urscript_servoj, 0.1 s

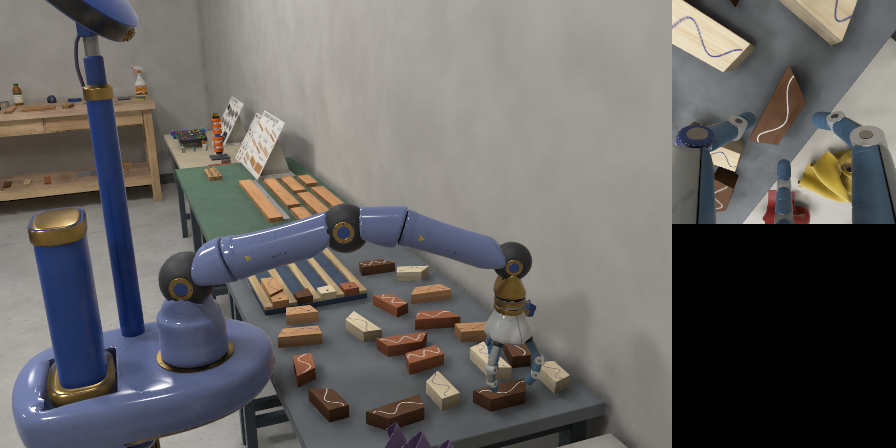R joints 20 66 -9 42 8 72 64, 649 -253 69, 0 0 -100, -1 -100 0, 72, tips 0 -44 147, 38 22 147, -38 22 146. Torso joints 582. Base. Camera -33 -1282 807, 29 90 -32, 95 -32 -3
servoj([0.3524, 1.1560, -0.1494, 0.7327, 0.1413, 1.2607, 1.1217])
rq_move(125)
set_thumb([0.000, -0.044, 0.147])
set_index([0.038, 0.022, 0.147])
set_middle([-0.038, 0.022, 0.146])
set_torso([0.582])
set_base([0.000, 0.000, 0.0000])

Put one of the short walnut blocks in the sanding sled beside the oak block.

servoj([0.3523, 1.1809, -0.1463, 0.7582, 0.1460, 1.2023, 1.1183])
rq_move(126)
set_base([0.000, 0.000, -0.0001])
